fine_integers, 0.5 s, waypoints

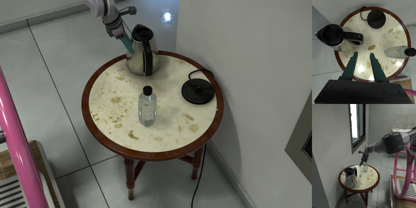R 235 -680 744, -9 -39 -92, -97 23 0, 38. Camera -922 -210 1898, 57 -29 -77, -43 -90 2
23501,-68001,74408,17338,-21972,3647,3776

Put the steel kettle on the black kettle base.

24246,-69624,71129,17605,-21631,3799,3776
